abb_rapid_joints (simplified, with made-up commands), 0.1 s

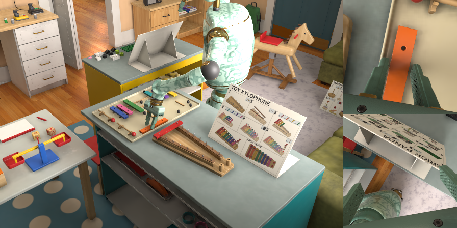R joints 58 126 -19 138 -86 86 -174, 326 -365 382, 41 -2 -91, -2 -100 1, 110. L joints 100 87 -119 104 -139 64 62, 432 568 31, 25 25 -93, 74 -67 2, 33. Torso joints 287. Base. Camera 197 2119 1127, 6 -83 -55, -100 -8 0
T_ROB_R: MoveAbsJ [58.0,126.1,-18.5,137.5,-85.5,86.3,-174.3], v10, fine, tool0;
T_ROB_R: g_MoveTo 110.0;
T_ROB_L: MoveAbsJ [100.1,86.8,-119.5,103.7,-139.3,64.3,62.1], v10, fine, tool0;
T_ROB_L: g_MoveTo 32.8;
Set_torso [286.6];
Set_base [0.0,0.0,0.0];

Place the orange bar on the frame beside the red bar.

T_ROB_R: MoveAbsJ [57.3,126.0,-17.4,137.4,-85.5,86.4,-173.8], v50, fine, tool0;
T_ROB_L: MoveAbsJ [99.1,85.9,-120.1,102.3,-138.4,62.0,62.9], v60, fine, tool0;
T_ROB_L: g_MoveTo 32.7;
Set_base [-0.1,-0.2,0.0];
